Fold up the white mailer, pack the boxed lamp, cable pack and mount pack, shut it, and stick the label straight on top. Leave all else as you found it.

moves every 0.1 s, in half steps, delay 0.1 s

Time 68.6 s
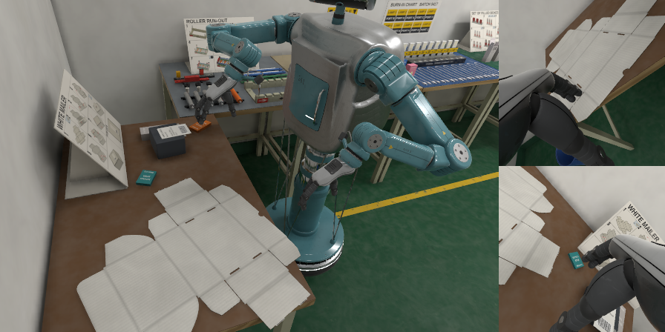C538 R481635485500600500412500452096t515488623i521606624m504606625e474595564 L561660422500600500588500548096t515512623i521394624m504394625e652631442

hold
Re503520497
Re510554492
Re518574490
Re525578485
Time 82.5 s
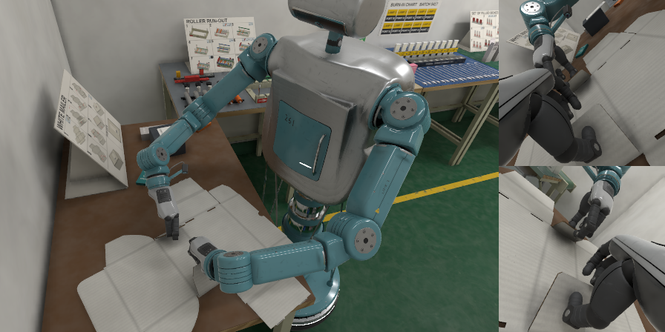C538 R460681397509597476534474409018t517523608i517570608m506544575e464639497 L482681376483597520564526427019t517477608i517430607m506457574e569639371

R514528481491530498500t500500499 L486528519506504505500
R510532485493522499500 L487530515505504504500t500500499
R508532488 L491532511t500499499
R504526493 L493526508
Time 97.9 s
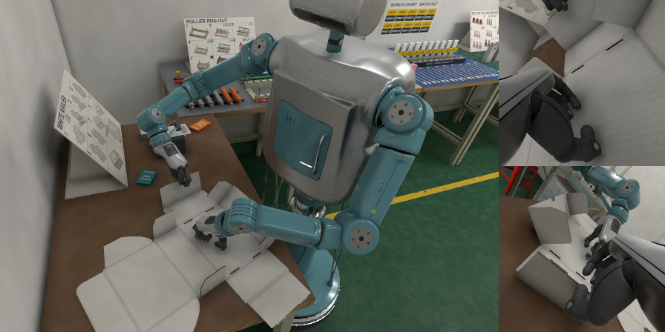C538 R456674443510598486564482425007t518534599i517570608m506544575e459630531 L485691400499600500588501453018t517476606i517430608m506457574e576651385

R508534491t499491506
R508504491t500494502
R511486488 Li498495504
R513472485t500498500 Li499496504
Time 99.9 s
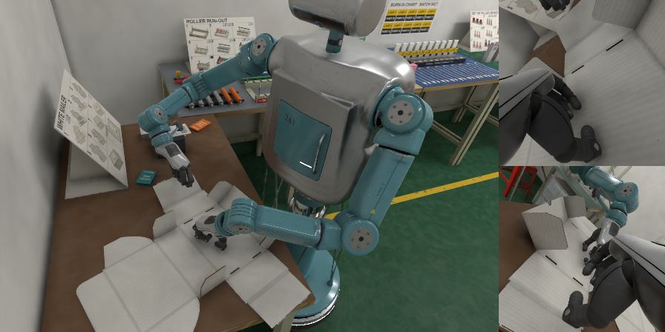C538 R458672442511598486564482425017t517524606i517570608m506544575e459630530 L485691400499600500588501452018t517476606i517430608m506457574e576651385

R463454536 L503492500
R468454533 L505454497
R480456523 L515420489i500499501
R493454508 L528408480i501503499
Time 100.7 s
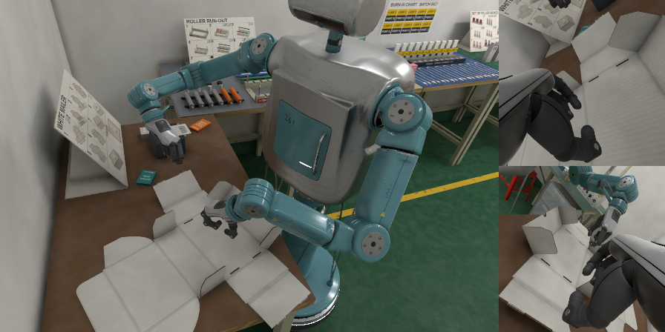C538 R452656448511598486564482425017t517524606i517570608m506544575e456622534 L493670394499600500587501451018t517476607i517430608m506457574e579647376

R565504416503510503500e493520444 L577480440506514505500
R568508413506516505500 L582486437506516508500
R570508415508518507500 L584490435506516508500
R570506415509518505500 L583494432506516505500e578480484
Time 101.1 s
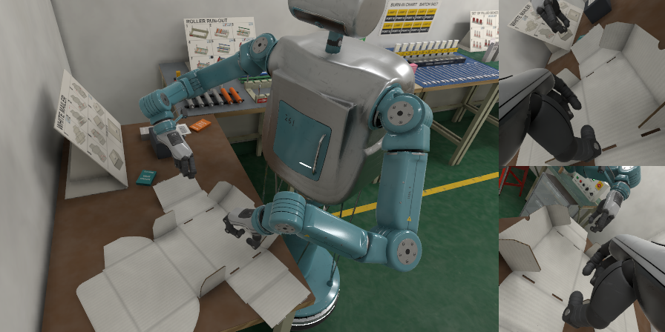C538 R464657432508599490559487421017t517524606i517570608m506544575e454626523 L509664382494600504582507443017t517475607i517431608m506457574e595644369

R567514418507518504500 L582502431506516505500
R563524425506518505500 L576512431506516505500
R558540434506518505500 L571524432506514505500
R556558440506518505500 L564536433505512504500
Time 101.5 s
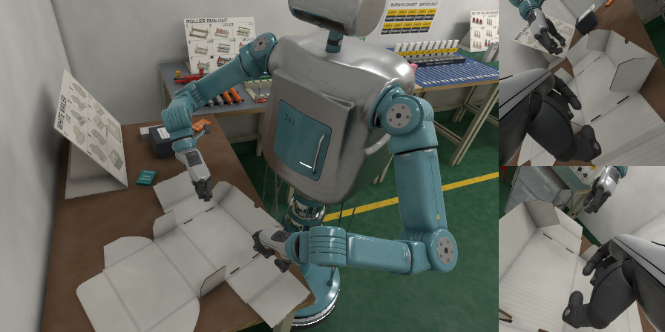C538 R478660415504600495549494413017t517524606i517570608m506544575e457631505 L526664368490599509574514434017t517475607i517431608m506457574e611640366

R553572448506514505500 L556550442502510504500
R548578457505510504500 L542558455
R536584471502506501500 L527570473
R523592486 L512586486
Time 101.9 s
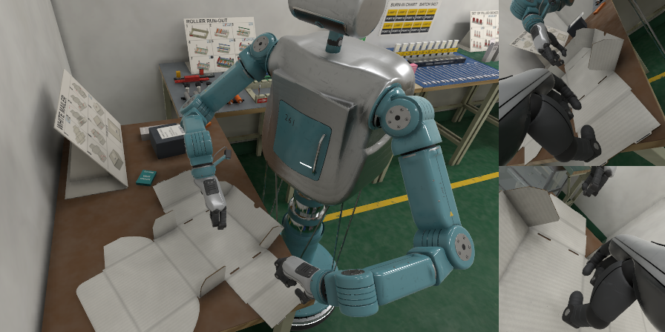C538 R489674404500600500540500408017t517524606i517570608m506544575e464638494 L537674356487598513569518430017t517475607i517431608m506457574e618638366

R510584498 L503576497
R503566503 L500540500
R502542501
hold
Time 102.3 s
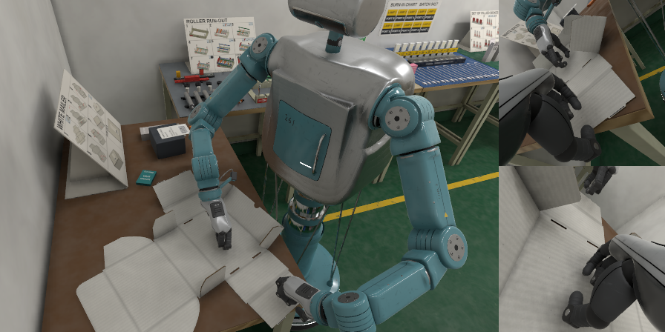C538 R492690402500600500539500408017t517524606i517570608m506544575e470644494 L539687354488598512569518430017t517475607i517431608m506457574e616641369

R500512503
hold
hold
L499510502
Rt500500501i499501502 L499520502
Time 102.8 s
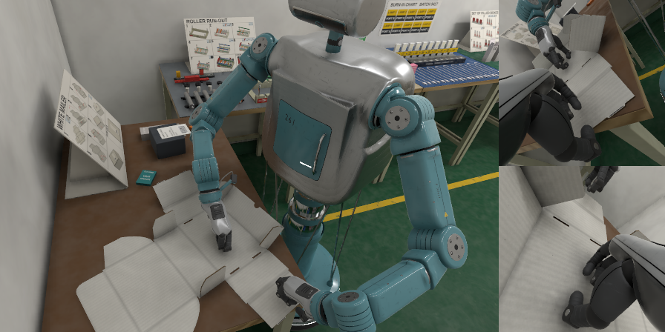C538 R493691402500600499539499408017t517524606i517569607m506544575e470644494 L539687354488599512569517430017t517475607i517431608m506457574e617641369

L499522502
L498516499
Rt500500501 L496508502
L492502506
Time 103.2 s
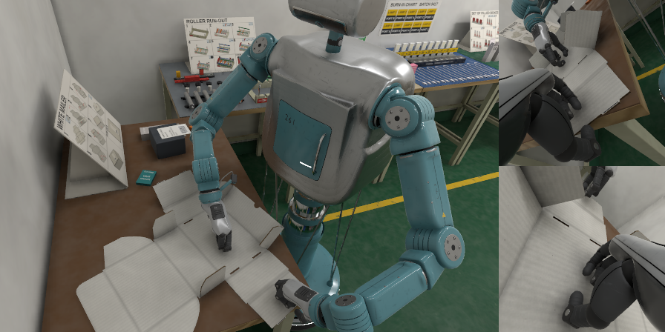C538 R493691401500600499539499408017t517524606i517569607m506544575e470644494 L539691355488599512569517430017t517475607i517431608m506457574e616642370

Ri499502502 L491500508
L492500506
Rt500500502i499502503 L493500505
hold
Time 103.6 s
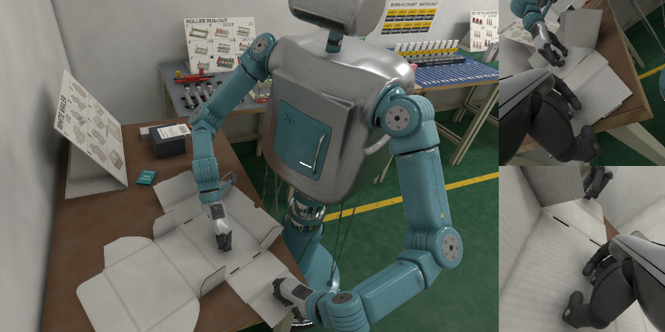C538 R493691401500600499539499408017t517524606i517569607m506544575e470644494 L537691356488599512569517430018t517476607i517431608m506457574e615643370

L499494502t500499499
L499486502t500498499
Rt501500501 L496476502
Ri499503502 L493470505
